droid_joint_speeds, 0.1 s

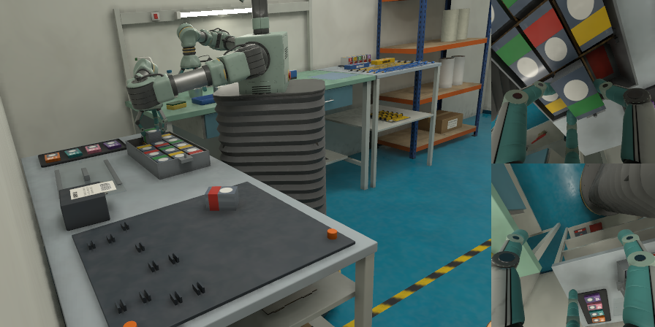R joints 100 48 -82 126 -117 121 134, 385 -204 199, 0 1 -100, 10 100 1, 142, tips 0 -82 147, 71 41 147, -71 41 147. L joints 78 32 -77 109 -142 125 73, 464 128 86, 1 1 -100, 75 66 2, 59, tips 0 43 146, 29 -19 145, -28 -19 145. Torso joints 316. Base. Camera -182 1588 478, 18 -92 -34, -98 -16 -8

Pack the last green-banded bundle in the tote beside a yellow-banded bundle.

[0.00, 0.00, 0.00, 0.00, 0.00, 0.00, 0.00, 0.00, 0.000, 0.000, 0.000, 0.000, 0.000, 0.000, 0.000, 0.000, 0.000, -0.07, 0.00, -0.02, -0.01, -0.04, -0.06, 0.02, 0.69, 0.000, 0.048, 0.016, 0.015, -0.031, 0.011, -0.011, -0.025, 0.006, 0.000, 0.000, 0.000, 0.00]
